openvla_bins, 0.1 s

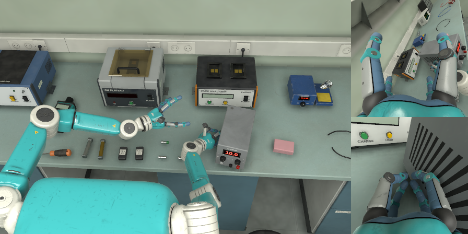R 197 80 1677, 64 -33 69, 52 85 -9, 10, tips 0 -13 123, 14 0 124, 0 10 122, -13 0 123. L 10 -22 1391, 88 -32 36, 48 66 -59, 126, tips 0 73 123, 73 0 123, 0 -73 123, -73 0 123. Camera 1396, -5 -64 -76

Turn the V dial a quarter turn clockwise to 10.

135 128 127 128 128 128 56 128 128 128 129 128 128 128 128 128 128 128 128 128 128 128 128 128 128 255 128 128 128 128 128 128 128 128 128 128 128 128
